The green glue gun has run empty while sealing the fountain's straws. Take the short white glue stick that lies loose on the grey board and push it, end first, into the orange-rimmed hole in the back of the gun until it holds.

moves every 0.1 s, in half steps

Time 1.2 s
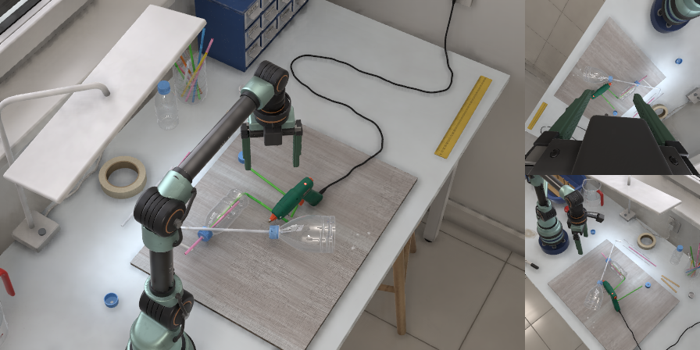C552 R505825514501600501400501493080

R500500500500500500460
R494508501500498500460
R486520503502492500460
R472536505502486498460
R459554508504478498473
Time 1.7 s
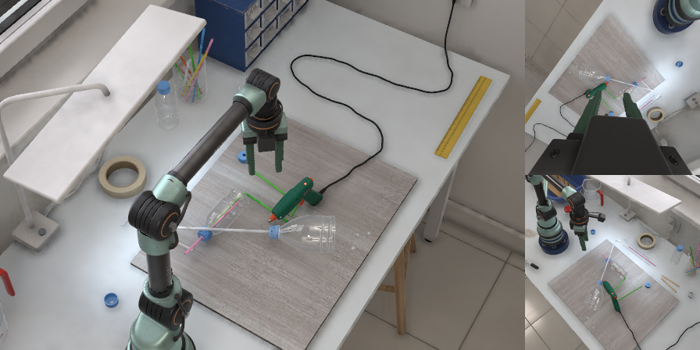C552 R502830515501600502401502488040

R447570510504472498500
R439580510504468498500
R437584513506466497500
R435584513506466495500
R433584513506466497500
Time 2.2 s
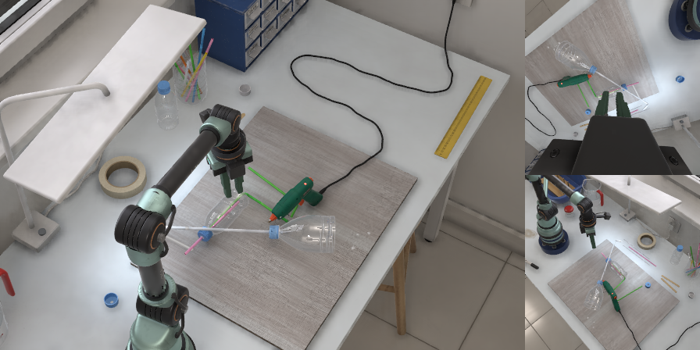C552 R484854518503600508410506456013

R433584513504464498500
R435582513504464498500
R433584513506464497500
R433584513506464497500
R433584513506464497500
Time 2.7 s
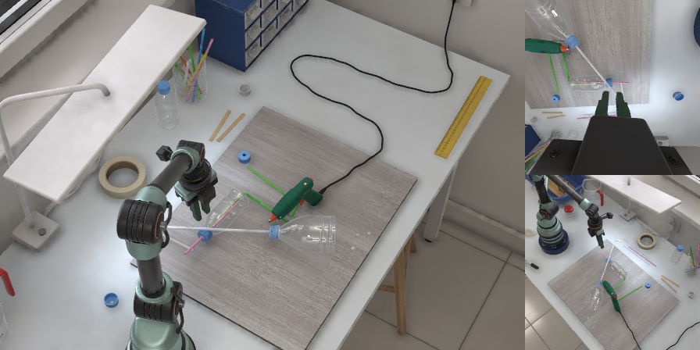C552 R467877521502599513431511429013

R437586513506468497500
R441590512506470497500
R451592509504476498500
R465588508504484500500
R478572504502490500500
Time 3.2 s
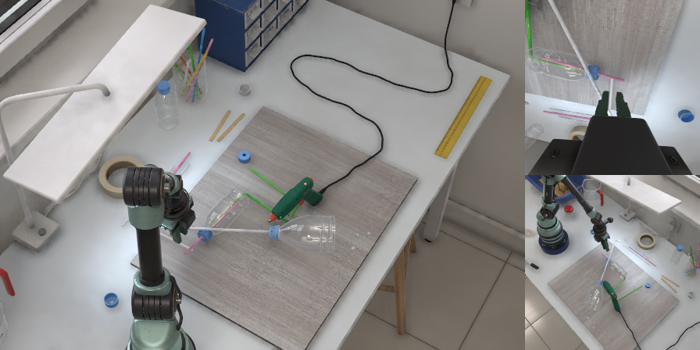C552 R455902523501599517449515415013

R490548501
R494530503
R496516502
R500508500
R500502500
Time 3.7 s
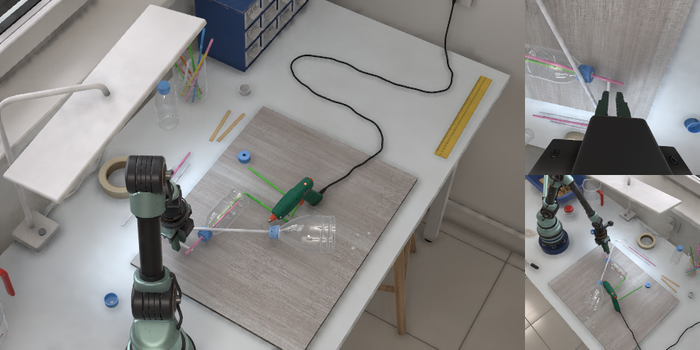C552 R454908523501599517450515415013

hold
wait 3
R504504502
R508508503502500500500
R508508503
R506508501
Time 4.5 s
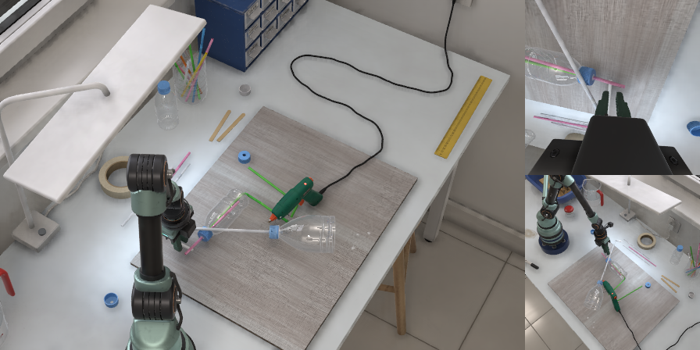C552 R455909524501598518449516415013

R508508503
R508508503
R506508501
R504510502500500500500
R502510502
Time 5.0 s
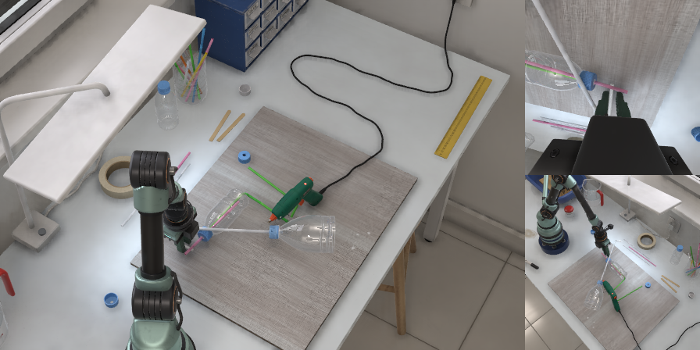C552 R457911524501598518449516415013

R502508502
R500506502
R500506502
R500506500
R500500500
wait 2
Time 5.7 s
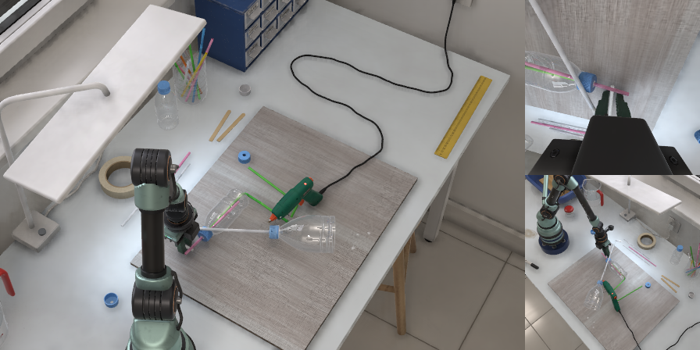C552 R457913525501598518449516415013

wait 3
R500500500502500500487
R500500498
R493498489500496500500
R484496480500494500500
R477492474500492500500
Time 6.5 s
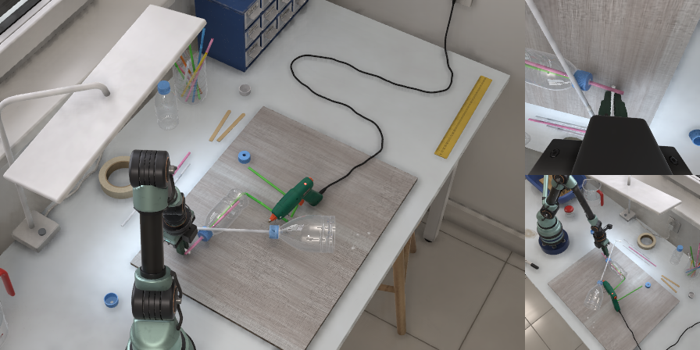C552 R455912523501598519452517414005

R475488470500492500500
R477474474500492500500
R484458482502494500500
R493440493504498500500
R502430502504502500500
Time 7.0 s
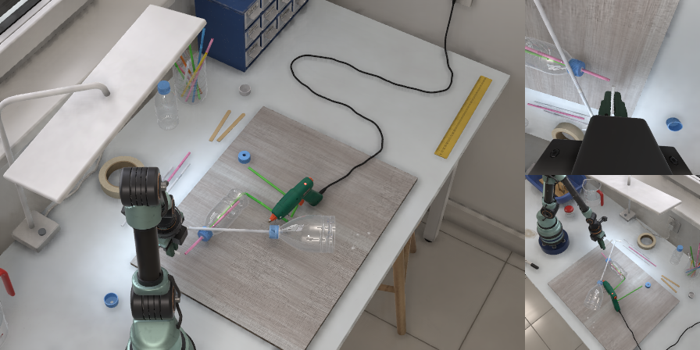C552 R451905517500598520457518412005

R513430507506506499500
R519434510506508499500
R519450510506506499500
R517468508504504500500
R511484505502504500500
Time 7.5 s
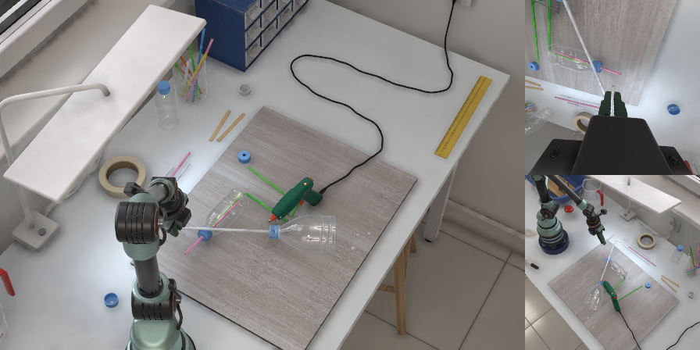C552 R454888519501597526452523415005

R504496502
hold
hold
R513498509502496498500
R528494519504492496500
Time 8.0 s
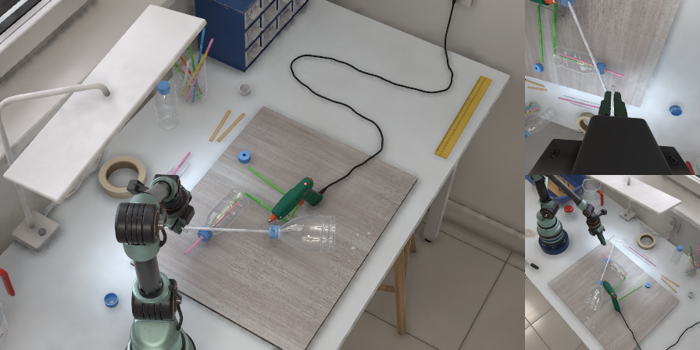C552 R457887521502596527453525415005

R548488533505488491500
R567484545505484487500
R584480554506478483500
R592480557506474481500
R594480559506472479500
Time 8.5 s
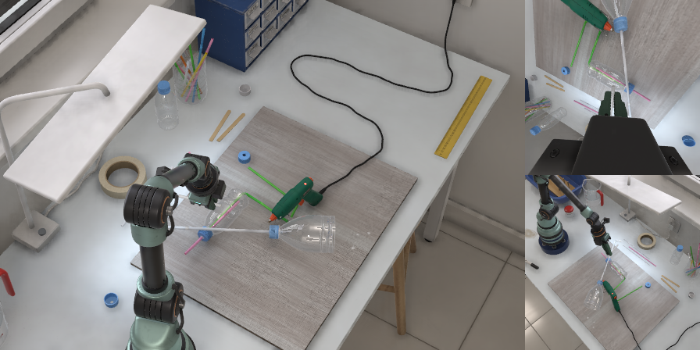C552 R474883533508595532471533410005

R597480560504470478500
R599482560500468478500
R596486558496466478500
R594488557494464481500
R596490558492464481500
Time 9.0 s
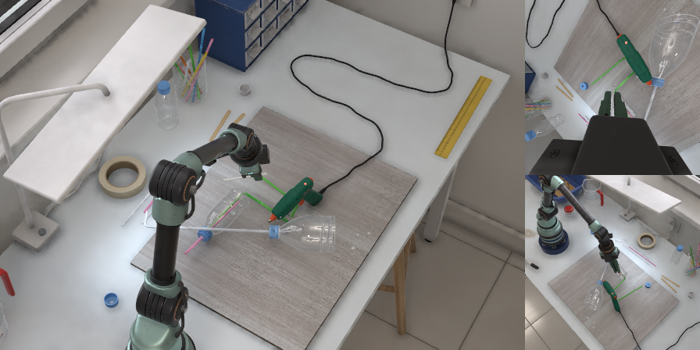C552 R501878551515593533510532406005

R594494557490462483500
R592496557486460483500
R590498555484460486500
R586502553485462489500
R577502546485466491500
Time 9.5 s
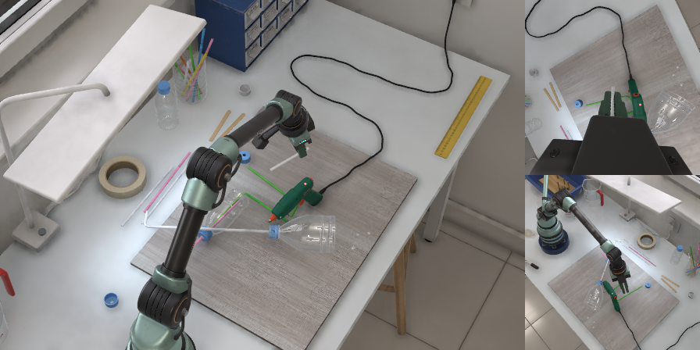C552 R525878566515596525547516413005

R568504539487468493500
R564504534489470495500
R555506523492476497500
R545506509492484497500
R541506506494486499500
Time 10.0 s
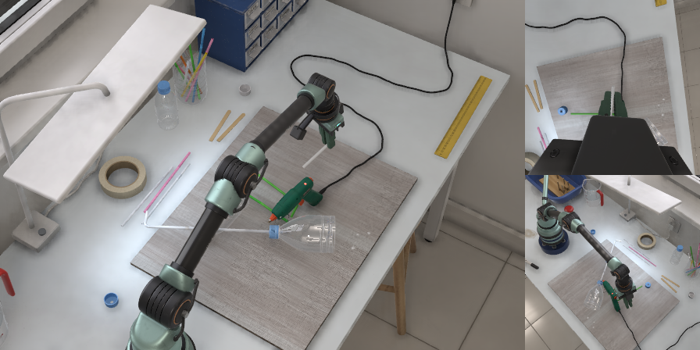C552 R539879572513597519565507424005

R539508504494486499500
R529510493
R518510480498498500500
R506508481498500500500
R499506488
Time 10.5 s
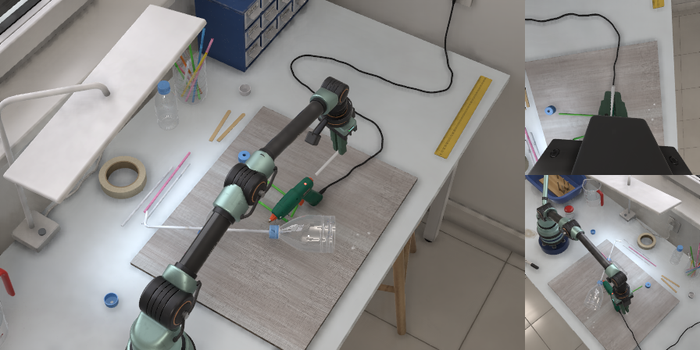C552 R545882570512598516569504428005

hold
hold
R498500500
hold
hold
hold
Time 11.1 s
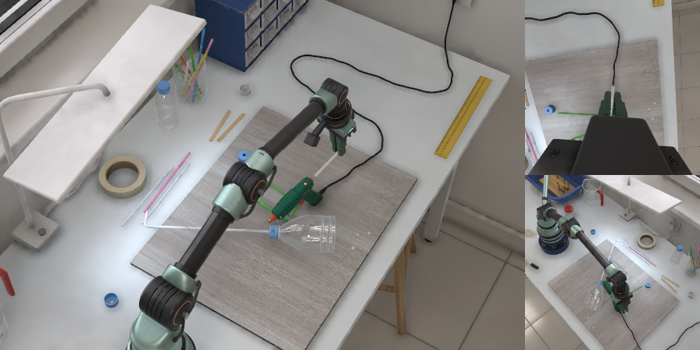C552 R544882569512598516569504428005

hold
R498500498
R494502497
R491502495
R491502493
R493504493
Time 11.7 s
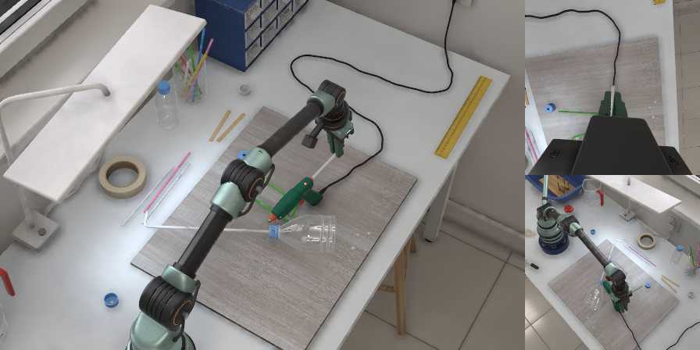C552 R543883568512598516569504428005

R493502495
hold
R496500496
R496502496
hold
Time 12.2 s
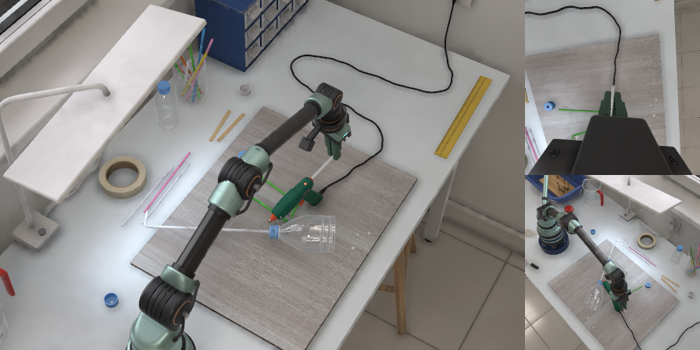C552 R542883567512598517569504428005

R498502498
R498502496
R498502496
hold
R498500498
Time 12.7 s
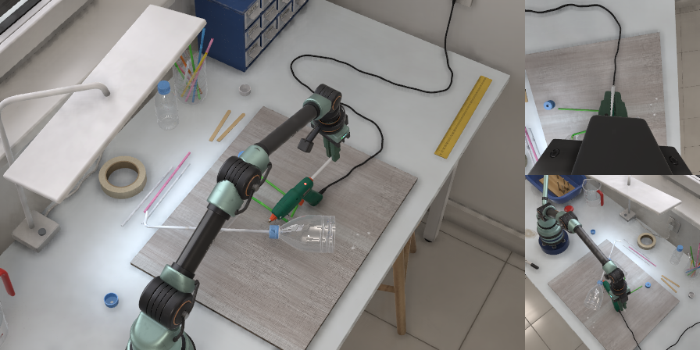C552 R541883566512598516569504428005

hold
hold
hold
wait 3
R498502498
R495502494500502500500
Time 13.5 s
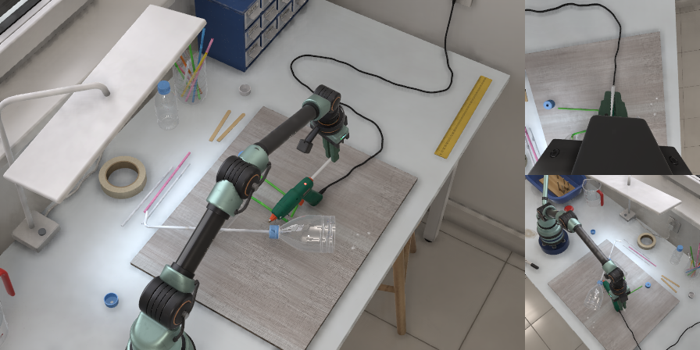C552 R540884566512598517569504428005

R493502493
R493502493
R493502493
R493502493
R491502493
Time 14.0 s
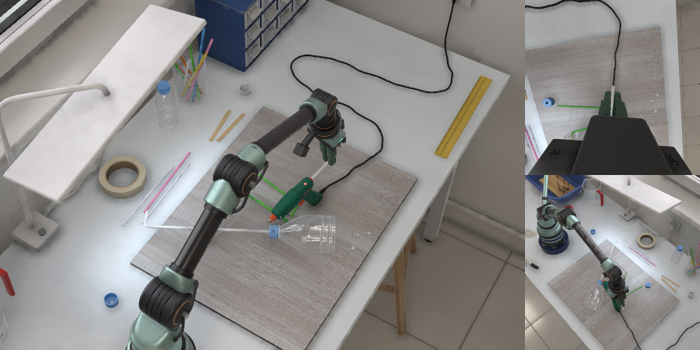C552 R539884564512598517569504427005

R491502495
R493502495
R493502493
R493504493
R493504493
